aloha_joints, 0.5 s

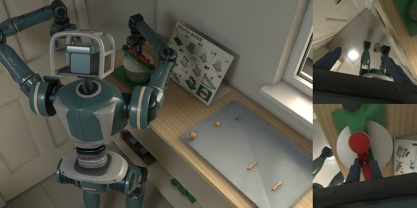R joints 94 11 -84 56 -90 98 -6, 579 -74 1002, -1 0 -100, 78 -62 -1, 22. L joints 151 47 -119 108 132 -97 53, 357 218 1177, 0 0 -100, 0 -100 0, 110. Torso joints 368. Base. Camera -905 -449 2203, 68 13 -73, 17 -98 -1
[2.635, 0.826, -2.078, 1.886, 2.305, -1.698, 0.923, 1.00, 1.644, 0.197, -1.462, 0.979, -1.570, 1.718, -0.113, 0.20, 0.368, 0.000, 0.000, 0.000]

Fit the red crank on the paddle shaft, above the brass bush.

[2.633, 0.825, -2.079, 1.883, 2.304, -1.698, 0.921, 1.00, 1.622, 0.203, -1.470, 0.991, -1.579, 1.697, -0.100, 0.00, 0.368, 0.000, 0.000, 0.000]
